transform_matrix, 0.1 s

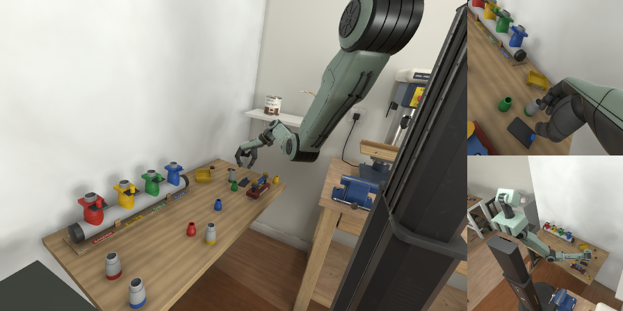R 471 -444 112, 5 1 -100, 99 14 5, 28, tips 20 33 149, 31 80 150, 8 79 150, -14 48 80. Base. Camera 120 588 610, 35 -85 -38, -90 -41 10
matrix: -0.141 0.989 0.049 0.471 0.990 0.141 0.012 -0.444 0.005 0.050 -0.999 0.112; gripper: 0.028; thumb: 0.020 0.033 0.149; index: 0.031 0.080 0.150; middle: 0.008 0.079 0.150; ring: -0.014 0.048 0.080
base: 0.000 0.000 0.000

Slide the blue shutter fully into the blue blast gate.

matrix: -0.158 0.987 0.016 0.463 0.987 0.159 -0.002 -0.467 -0.004 0.015 -1.000 0.090
